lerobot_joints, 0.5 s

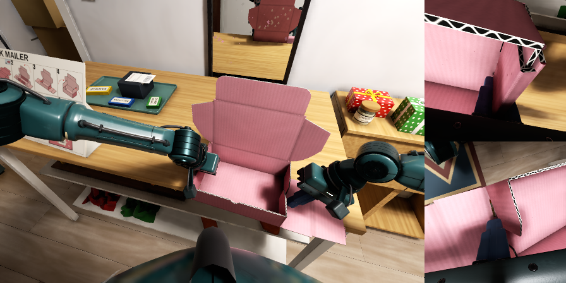R joints 58 72 -80 124 84 -54 65, 361 -204 848, 10 44 -89, 28 85 45, 0. L joints 89 22 -115 103 54 -57 79, 482 27 829, 42 -15 -89, 32 95 -1, 9. Torso joints 382. Base. Head 0 45. Camera 110 0 1313, 71 0 -71, 0 -100 0
{"right_j1.pos": 58.3, "right_j2.pos": 72.0, "right_j3.pos": -80.3, "right_j4.pos": 123.8, "right_j5.pos": 83.7, "right_j6.pos": -54.5, "right_j7.pos": 65.4, "right_grip.pos": 0, "left_j1.pos": 88.5, "left_j2.pos": 21.5, "left_j3.pos": -115.0, "left_j4.pos": 103.2, "left_j5.pos": 53.6, "left_j6.pos": -56.9, "left_j7.pos": 79.4, "left_grip.pos": 8, "t1.pos": 382.3, "forward.pos": 0.0, "left.pos": 0.0, "turn_left.pos": 0.0, "pan.pos": 0.1, "tilt.pos": 44.9}

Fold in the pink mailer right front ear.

{"right_j1.pos": 50.1, "right_j2.pos": 100.8, "right_j3.pos": -88.7, "right_j4.pos": 131.9, "right_j5.pos": 99.9, "right_j6.pos": -21.4, "right_j7.pos": 33.8, "right_grip.pos": 25, "left_j1.pos": 88.5, "left_j2.pos": 21.6, "left_j3.pos": -114.9, "left_j4.pos": 103.1, "left_j5.pos": 54.0, "left_j6.pos": -56.8, "left_j7.pos": 79.2, "left_grip.pos": 5, "t1.pos": 380.3, "forward.pos": 0.0, "left.pos": 0.0, "turn_left.pos": 0.0, "pan.pos": 0.3, "tilt.pos": 44.8}
